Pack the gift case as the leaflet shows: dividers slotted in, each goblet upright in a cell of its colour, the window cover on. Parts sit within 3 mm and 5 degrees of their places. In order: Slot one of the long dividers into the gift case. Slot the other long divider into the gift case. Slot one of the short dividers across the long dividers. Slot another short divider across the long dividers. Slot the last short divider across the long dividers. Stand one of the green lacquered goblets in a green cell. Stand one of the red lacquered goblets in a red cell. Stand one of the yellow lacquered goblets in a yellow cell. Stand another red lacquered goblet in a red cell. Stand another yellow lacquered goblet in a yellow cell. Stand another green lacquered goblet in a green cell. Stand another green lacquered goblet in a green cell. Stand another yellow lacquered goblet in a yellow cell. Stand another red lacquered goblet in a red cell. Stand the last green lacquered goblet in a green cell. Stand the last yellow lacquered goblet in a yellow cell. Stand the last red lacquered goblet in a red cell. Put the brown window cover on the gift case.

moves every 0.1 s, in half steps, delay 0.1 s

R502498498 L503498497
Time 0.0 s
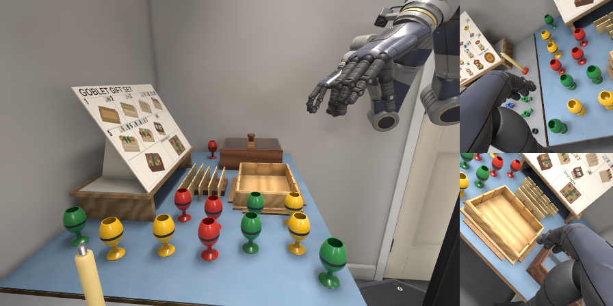C518 R587524454500600500401500484096t515488623i521606624m504606625r487607622l472604602e653535478 L561512360500600500599500516096t515512623i521394624m504394625r487393622l472396602e633513393

hold
R500498500500500502500
R496496501e494502491 L502500500
R490492500501500504500e485504489
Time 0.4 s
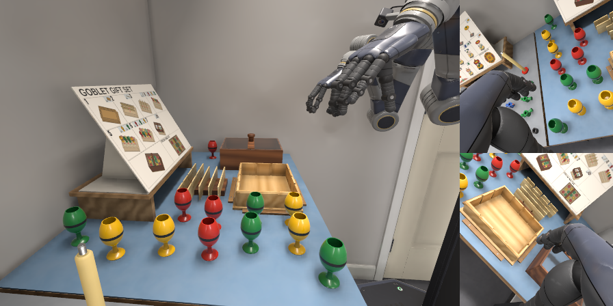C518 R586524454499600500401499484096t515488623i521606624m504606625r487607622l472604602e652535479 L561512360500600500599500516096t515512623i521394624m504394625r487393622l472396602e633512393

R484490501501500506500e481504488
R482490502501500506500e478506484
R480490502501500506500e477506478
R480492502501500506500e478506474
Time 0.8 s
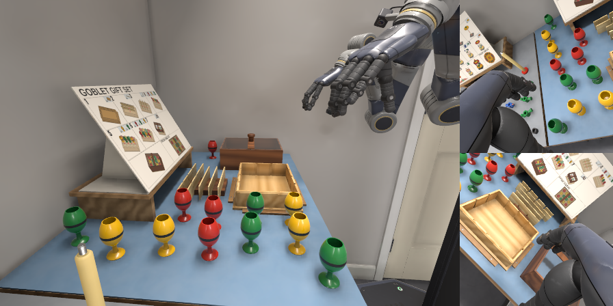C518 R582522455496600501401496483096t515488623i521606624m504606625r487607622l472604602e649536476 L561512360500600500599500516096t515512623i521394624m504394625r487393622l472396602e633513393

R480494500e479506470
R482496500500500502500e479506468
R484500500e482506465
R486504501e488506466
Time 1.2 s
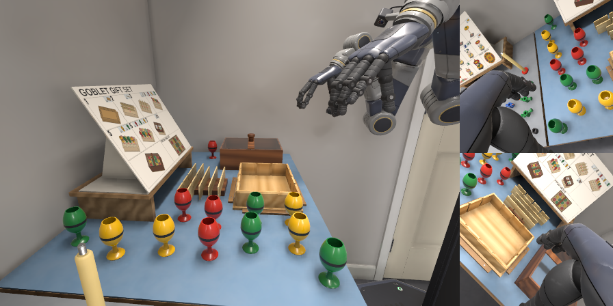C518 R577521456494600501402494483096t515488623i521606624m504606625r487607622l472604602e644537470 L561512360500600500599500516096t515512623i521394624m504394625r487393622l472396602e633512393

R490508500498500500500e493506467
R494510499498500498500e495506466
R498514500499500496500e495504470
R498516500501500494500e498502474
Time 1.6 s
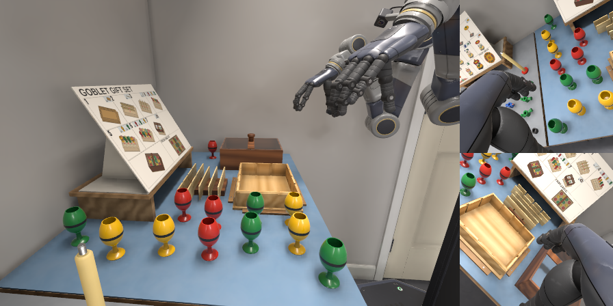C518 R575523456495600499402495483096t515488623i521606624m504606625r487607622l472604602e642539462 L561512360500600500599500516096t515512623i521394624m504394625r487393622l472396602e633513393

R500516500501500494500e499502478
R502512500501500496500e502502483
R504510499e503502487
R504506499502500498500e502500491
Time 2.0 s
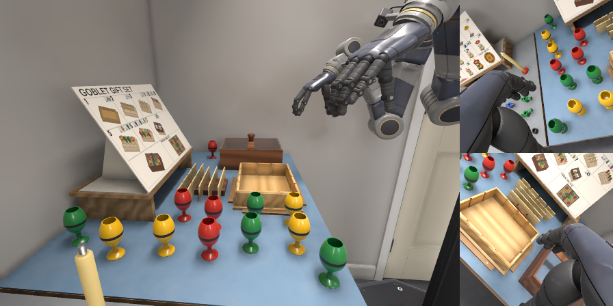C518 R575527456499600500401499483096t515488623i521606624m504606625r487607622l472604602e642539457 L561512360500600500599500516096t515512623i521394624m504394625r487393622l472396602e633513393

R504504499e499500496
hold
hold
hold
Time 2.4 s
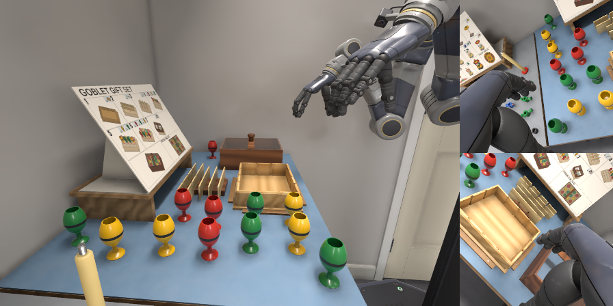C518 R575528456500600500401500483096t515488623i521606624m504606625r487607622l472604602e642539456 L561512360500600500599500516096t515512623i521394624m504394625r487393622l472396602e633513393

hold
hold
R503496497
R505496497
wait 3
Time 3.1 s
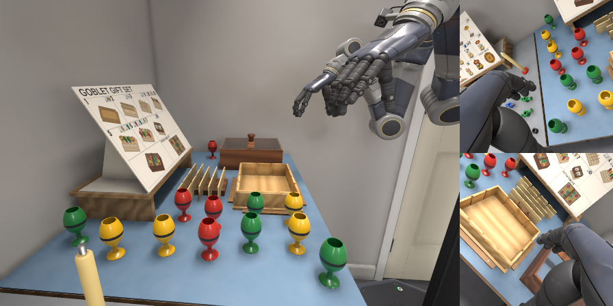C518 R575528456500600500401500483096t515488623i521606624m504606625r487607622l472604602e642539456 L561512360500600500599500516096t515512623i521394624m504394625r487393622l472396602e633513393

L503498495
L502498489500498502500
L500496480499498504500e493508485
L499494469497496505500e488514472
L501492457497494507500e484516465
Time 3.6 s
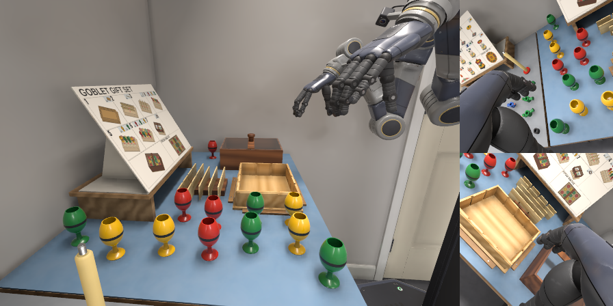C518 R575528456500600500401500483096t515488623i521606624m504606625r487607622l472604602e642539456 L560512358499600500599501517096t515512623i521394624m504394625r487393622l472396602e632513392

L501490449497494507500e484520456
L503490440496494509500e484524446
L508492435494494510500e487528439
L514494431493494508500e490530435
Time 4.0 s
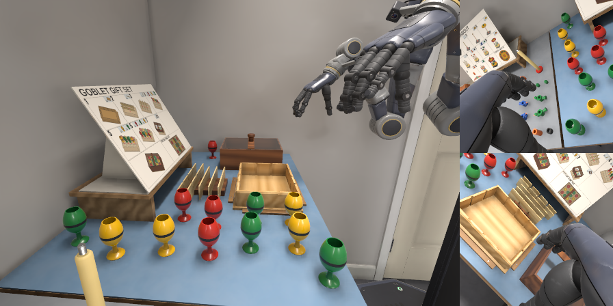C518 R575527456500600500401500483096t515488623i521606624m504606625r487607622l472604602e642539456 L560510347494600497597507521096t515512623i521394624m504394625r487393622l472396602e629518382

L517496429493496508500e496530427
L523500429493496506500e504532423
L530506432493496504500e512532424
L538510438492498502500e522532425
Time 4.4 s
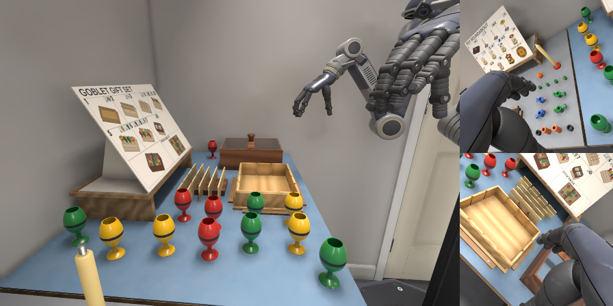C518 R575528456500600500401500483096t515488623i521606624m504606625r487607622l472604602e642539456 L563509332489599491596513524096t515512623i521394624m504394625r487393622l472396602e628524367

L543514445494500499500e531530428
L547520453497502497500e536528433
L549526461499502496500e544526441
L552528468501502494500e548524450
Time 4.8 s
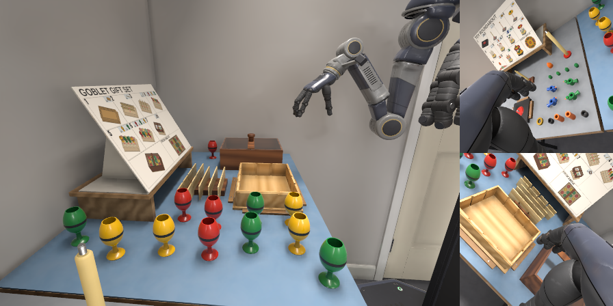C518 R575527456500600500401500483096t515488623i521606624m504606625r487607622l472604602e642539456 L572512319489598486596514524096t515512623i521394624m504394625r487393622l472396602e634531351

L554530478503504493500e550522458
L554530486505504493500e552520468
L552530495507504492500e552516476
L549528501507506492500e550512485
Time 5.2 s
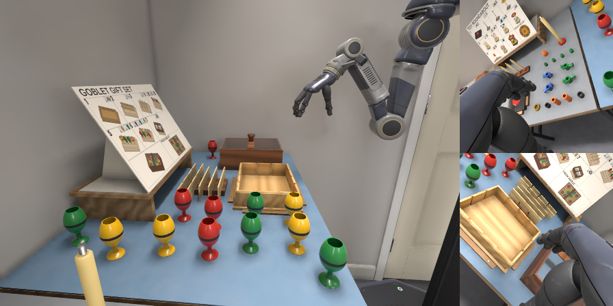C518 R575528456500600500401500483096t515488623i521606624m504606625r487607622l472604602e642539456 L583519314493599488597509522096t515512623i521394624m504394625r487393622l472396602e646536342

L546526504509504494500e545510492
L541522507509504496500e538508496
L535518511509504496500e531506499
L529514512507504496500e525504501
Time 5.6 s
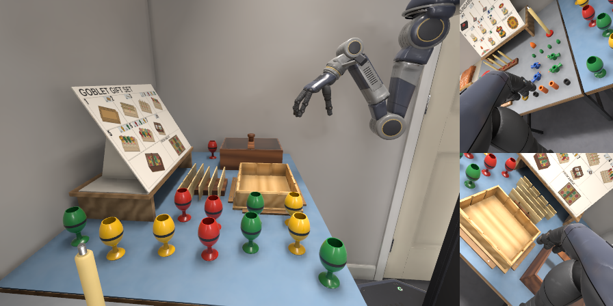C518 R575527456500600500401500483096t515488623i521606624m504606625r487607622l472604602e642539456 L593525315497600494598504519096t515512623i521394624m504394625r487393622l472396602e656538340

L523510511505502497500e519502502
L516506509505502497500e513502501
L509504504
L506502501
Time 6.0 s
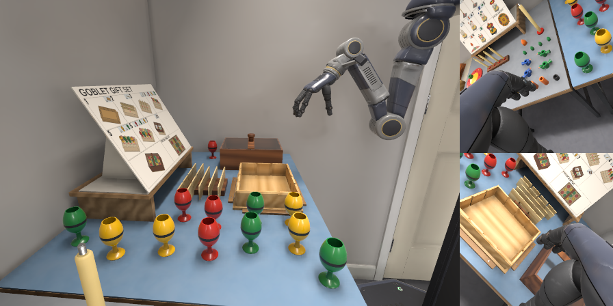C518 R575527456500600500401500483096t515488623i521606624m504606625r487607622l472604602e642539456 L598527318500600499599500517096t515512623i521394624m504394625r487393622l472396602e661539341

hold
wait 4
L502498502
hold
hold
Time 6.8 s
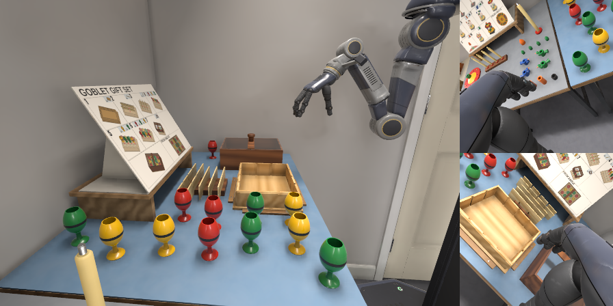C518 R575527456500600500401500483096t515488623i521606624m504606625r487607622l472604602e642539456 L598528318500600500599500516096t515512623i521394624m504394625r487393622l472396602e661539341

hold
B503499498
B511497495
B521494491
B529491486
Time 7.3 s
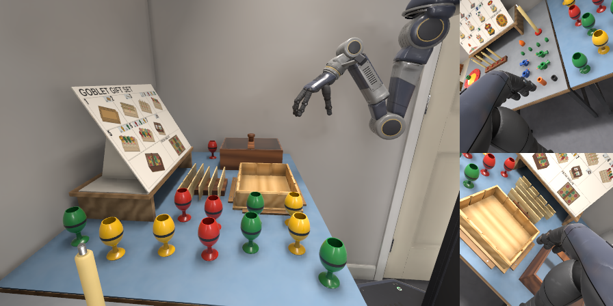C518 R575527457500600501401500484096t515488623i521606624m504606625r487607622l472604602e641539456 L597527319500600500599500516096t515512623i521394624m504394625r487393622l472396602e659539341

L492502502 B537488482
B544486479
B549484477
B553482474
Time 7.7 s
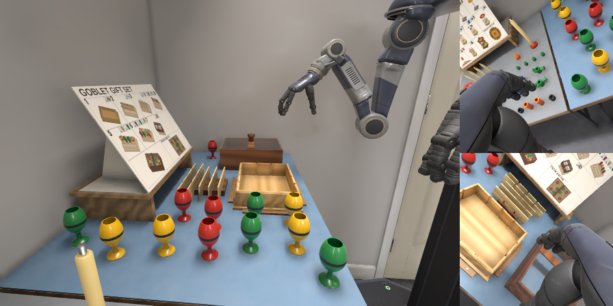C518 R561527464500600501401500489096t515488623i521606624m504606625r487607622l472604602e628539461 L576528325500600500599500511096t515512623i521394624m504394625r487393622l472396602e640539345

B556481473
B558481472
B557482472
B556482473
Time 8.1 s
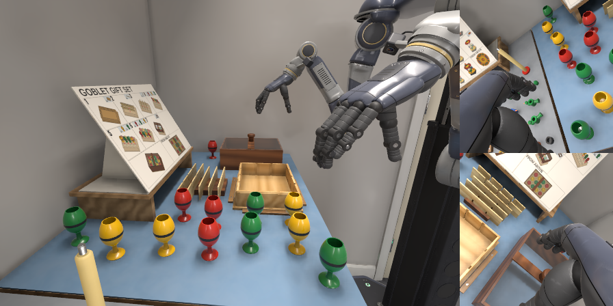C518 R541527478500600500400500497096t515488623i521606624m504606625r487607622l472604602e607539469 L545528339500600500600500503096t515512623i521394624m504394625r487393622l472396602e610539353

B553483475
B549484477
B543486479
B536488482
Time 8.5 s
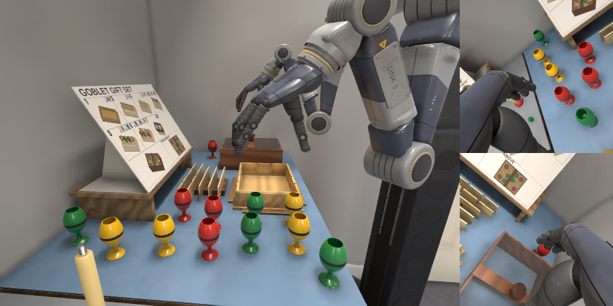C518 R523528493500600500400500505096t515488623i521606624m504606625r487607622l472604602e588539479 L515528354500600500600500495096t515512623i521394624m504394625r487393622l472396602e582539363

B528491486
B520494491
B511497495
hold
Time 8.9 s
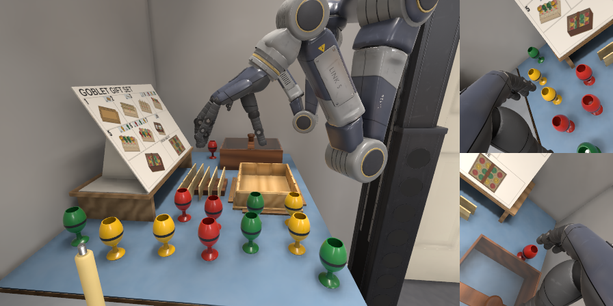C518 R513528503500600500400500509096t515488623i521606624m504606625r487607622l472604602e578539485 L500528364500600499600499490096t515512623i521394624m504394625r487393622l472396602e567539369

hold
hold
hold
hold
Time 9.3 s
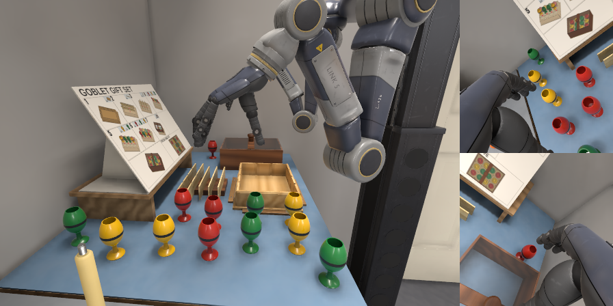C518 R514527503500600500400500510096t515488623i521606624m504606625r487607622l472604602e578539485 L500527363500600500600500490096t515512623i521394624m504394625r487393622l472396602e566539369

hold
hold
hold
hold
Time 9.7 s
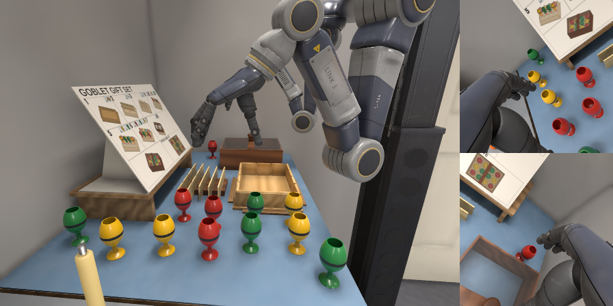C518 R513528503500600500400500510096t515488623i521606624m504606625r487607622l472604602e578539485 L499528364500600500600500490096t515512623i521394624m504394625r487393622l472396602e566539369

hold
E507503
E529512
E558525
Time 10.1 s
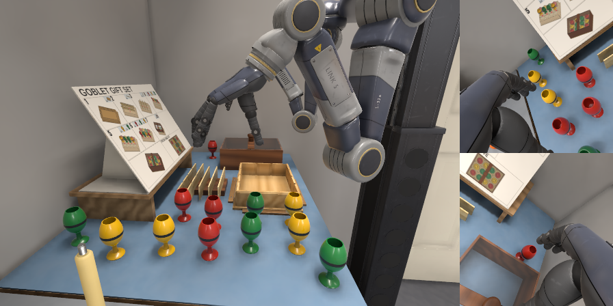C518 R513527503500600500400500510096t515488623i521606624m504606625r487607622l472604602e578539485 L499528364500600500600500490096t515512623i521394624m504394625r487393622l472396602e566539369

E578533
E577533
E554523
hold
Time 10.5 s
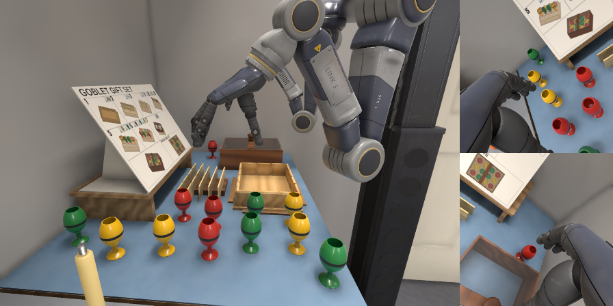C518 R513527503500600500400500510096t515488623i521606624m504606625r487607622l472604602e578539485 L499528364500600500600500490096t515512623i521394624m504394625r487393622l472396602e566539369

hold
hold
hold
hold
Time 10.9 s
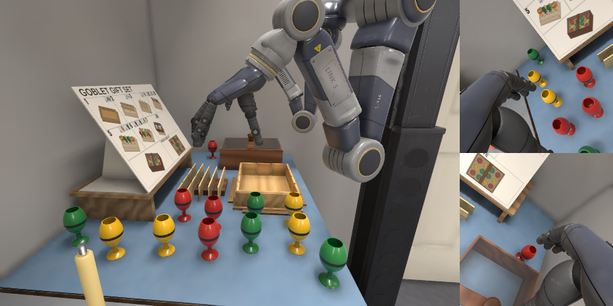C518 R513527503500600500400500510096t515488623i521606624m504606625r487607622l472604602e578539485 L499528364500600500600500490096t515512623i521394624m504394625r487393622l472396602e566539369

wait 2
Li499500500m500505500r500501500
Li497500500m500529496r500518501l500505503
Li496500500m501553477r500547490l503533506
Li496500500m502551460r502561461l507560489
Li497500500m502529457r503542450l507555459
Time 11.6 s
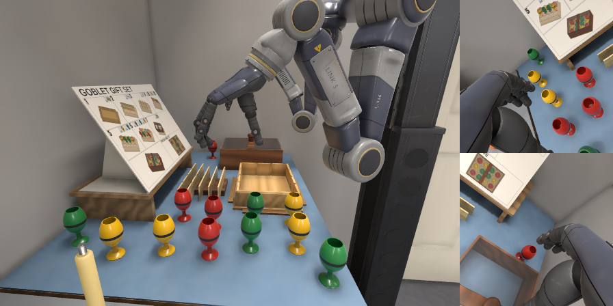C518 R513527503500600500400500510096t515488623i521606624m504606625r487607622l472604602e578539485 L499528364500600500600500490086t515512623i518395624m505428618r487418621l473408608e566539369

Lm501509473r502516460l502526455
Lm500501490r501502482l501504474
Lm500500497l500499490
L500500504t500497501i500503501r500500498
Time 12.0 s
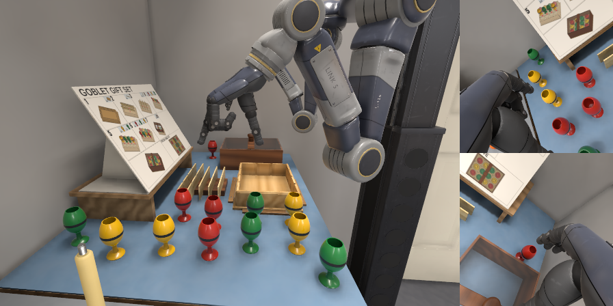C518 R513527503500600500400500510096t515488623i521606624m504606625r487607622l472604602e578539485 L499528364500600500600500490071t515512623i515396624m506456576r490460569l478461564e566539369

L492508525t500489501i500511501
L481518552500500502500t500489501i500512501
L472526577500500504500t500488500i500511500
L467530592500500504500t500489500i500510500
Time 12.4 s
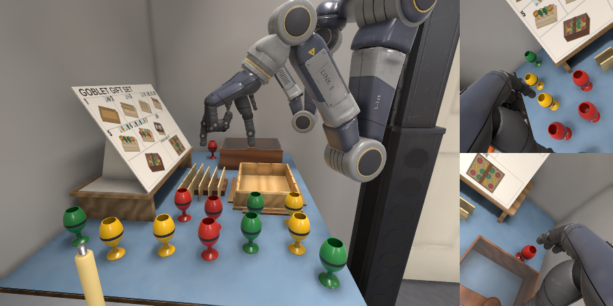C518 R513527503500600500400500510096t515488623i521606624m504606625r487607622l472604602e578539485 L497530369500600500600500490056t515503625i515407626m506456575r490460567l478461560e567540371

L464532598500500504500t500488500i500511500
L464534598500500504500t500487500i500510500
L463534596501500506500t500489500i500511500
L465534596t500490500i500512500
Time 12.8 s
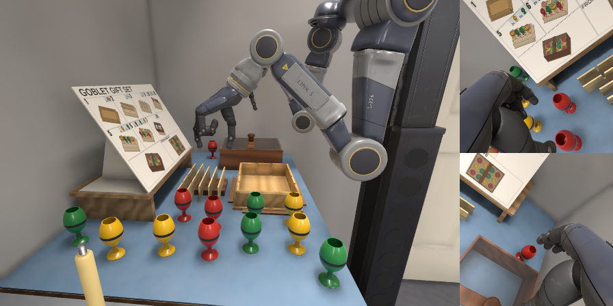C518 R513527503500600500400500510096t515488623i521606624m504606625r487607622l472604602e578539485 L489537390498600500599502490035t515488624i515420626m506456575r490460567l478461560e569540372

L465532596502500504500t500491500i500512500
L464532598503500506500t500491500i500506500
L463536596t500498500i500506499
L465540592500500504500t501486496i502517495m500500498r500499498l501499498
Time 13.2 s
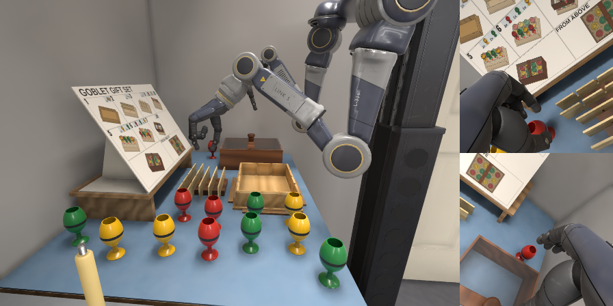C518 R513527503500600500400500510096t515488623i521606624m504606625r487607622l472604602e578539485 L480544411495600500599505490016t515476625i516433626m506456574r490460567l478461560e563539373

L468548584500500504500t500499500i500502500m500501500r500500499l501500500
L473556573502500504500t501490498i501507498m500500499r500500498l500500499
L480562556t499503502i498491502m500500501r500500501l500500501
L484566542
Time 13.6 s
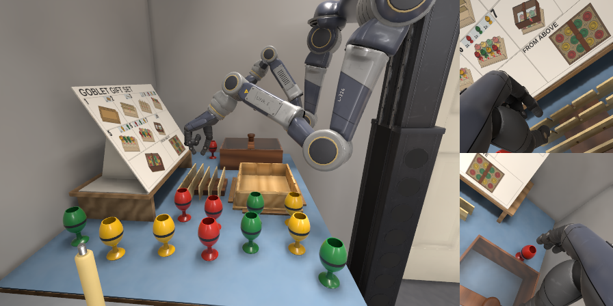C518 R513528503500600500400500510096t515488623i521606624m504606625r487607622l472604602e578539485 L473555430493600500599507490005t516469623i516442624m506457574r490460565l479461559e555537377

L490566523500500502500
L495558511t500502500
L500536502
L502512500
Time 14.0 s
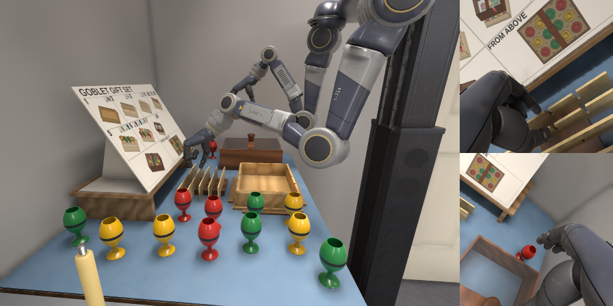C518 R513528503500600500400500510096t515488623i521606624m504606625r487607622l472604602e578539485 L470569437492600500599508490011t515471625i515435625m506456574r490460566l479461560e554537378

hold
hold
L502516498t500496500i501503500
L502534496502500502500t500494500i501505500
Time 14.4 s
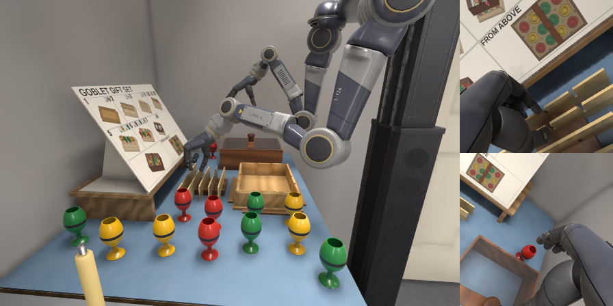C518 R513528503500600500400500510096t515488623i521606624m504606625r487607622l472604602e578539485 L470571437492600501599508490011t515472624i515435625m506456574r490460566l479461560e555537378

L504536498i501505500
L502528498t500495500i500505500
L502514500t500496500i500505500
L502504498t500496500i500505500
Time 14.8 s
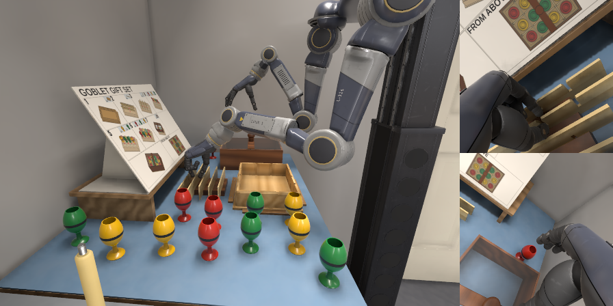C518 R513528503500600500400500510096t515488623i521606624m504606625r487607622l472604602e578539485 L470578437491600501599509490002t515466624i516441626m506456574r490460566l479461560e557537377

Lt500495500i501505500
Lt500495500i501505500
Lt500498500
L502500500t500496498i501506497m500500499r500500499l500500499
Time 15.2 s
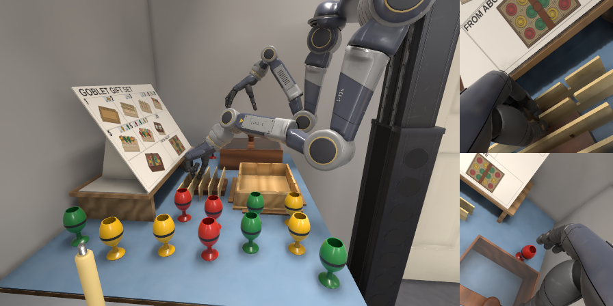C518 R513528503500600500400500510096t515488623i521606624m504606625r487607622l472604602e578539485 L470579437491600501599509490000t515461625i516445626m506456574r490460566l479461560e557537377

Lt501491497i502510496m500500497r500500497l500500497
Lt501491496i501508496l501500497
Li501508497m500500497r500500498
Lt501492497
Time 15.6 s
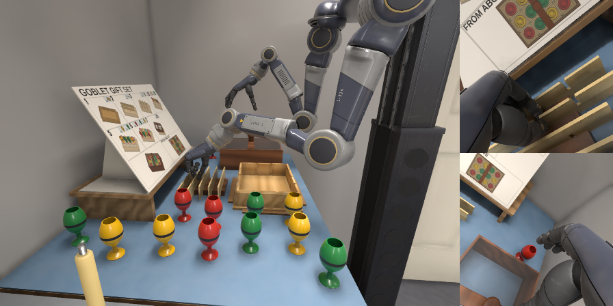C518 R513528503500600500400500510096t515488623i521606624m504606625r487607622l472604602e578539485 L470579437491600501599509490000t515461624i517447625m506456572r490460564l479461557e557537377

hold
hold
hold
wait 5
L502484498
